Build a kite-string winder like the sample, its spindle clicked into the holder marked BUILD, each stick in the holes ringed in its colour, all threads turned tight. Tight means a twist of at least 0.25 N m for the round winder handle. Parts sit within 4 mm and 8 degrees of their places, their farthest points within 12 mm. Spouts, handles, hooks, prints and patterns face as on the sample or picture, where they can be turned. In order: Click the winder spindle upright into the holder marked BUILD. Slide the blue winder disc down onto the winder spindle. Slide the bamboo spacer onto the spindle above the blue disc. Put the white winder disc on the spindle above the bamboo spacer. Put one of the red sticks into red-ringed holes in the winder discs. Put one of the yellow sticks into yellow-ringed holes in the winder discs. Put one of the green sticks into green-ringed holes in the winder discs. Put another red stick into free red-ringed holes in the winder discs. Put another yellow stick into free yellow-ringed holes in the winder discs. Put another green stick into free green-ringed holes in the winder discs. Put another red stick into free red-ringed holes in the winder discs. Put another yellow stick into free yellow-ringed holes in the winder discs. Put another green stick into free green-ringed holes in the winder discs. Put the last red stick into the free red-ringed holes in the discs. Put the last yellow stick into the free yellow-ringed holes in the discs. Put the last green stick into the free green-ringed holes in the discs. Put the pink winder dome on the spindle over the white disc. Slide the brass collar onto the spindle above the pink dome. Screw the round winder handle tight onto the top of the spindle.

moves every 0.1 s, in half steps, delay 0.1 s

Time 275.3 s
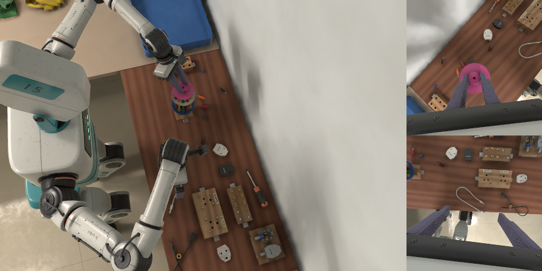C569 R495802329500600500519500402128e468753261 L499823424534593484457500410031e421758486

L500500500
L500502500
L502512500500500504500
L504520500500500506500
L506524500498500508500
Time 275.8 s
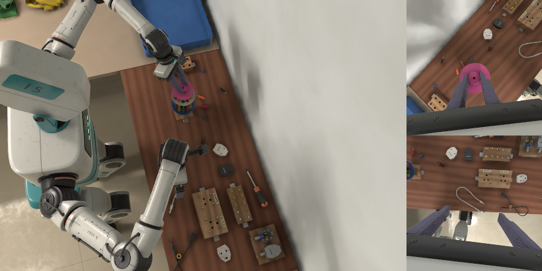C569 R495802329500600500519500402128e468753261 L499824424532593484457499410031e422759485

L504522500498500508500
L498514504498500506500
L492506504
L494500498
